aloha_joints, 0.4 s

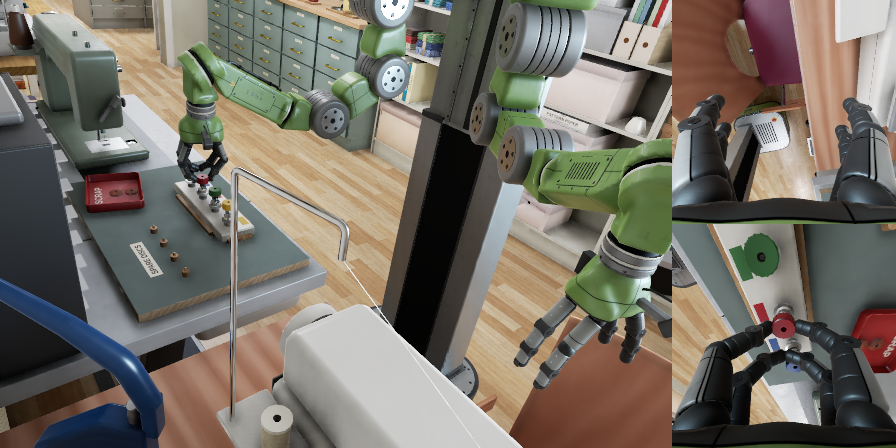R joints 11 -12 56 73 96 165 104, 461 -309 98, -4 -14 -99, 97 -25 0, 19, tips 18 -17 146, 18 18 146, -18 6 142, -18 -4 142. L joints 53 -17 96 37 114 155 -135, 333 526 181, 0 0 -100, 96 -28 0, 126, tips 18 74 147, 18 -74 147, -18 -74 147, -18 74 147. Torso joints 668. Base. Camera 904 660 625, -57 -63 -52, -78 61 12
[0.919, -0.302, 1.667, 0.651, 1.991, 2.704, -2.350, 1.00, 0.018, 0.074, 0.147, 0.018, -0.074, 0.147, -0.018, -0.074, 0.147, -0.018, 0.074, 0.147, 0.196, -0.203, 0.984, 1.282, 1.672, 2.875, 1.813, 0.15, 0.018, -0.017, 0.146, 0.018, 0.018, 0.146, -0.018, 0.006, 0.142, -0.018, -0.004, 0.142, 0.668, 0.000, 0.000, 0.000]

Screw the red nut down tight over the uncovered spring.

[0.920, -0.301, 1.666, 0.651, 1.992, 2.704, -2.350, 1.00, 0.018, 0.074, 0.147, 0.018, -0.074, 0.147, -0.018, -0.074, 0.147, -0.018, 0.074, 0.147, 0.213, -0.274, 1.233, 1.003, 1.723, 2.884, 2.653, 0.03, 0.019, 0.003, 0.137, 0.017, -0.012, 0.132, -0.018, -0.010, 0.133, -0.018, 0.011, 0.133, 0.668, 0.000, 0.000, 0.000]
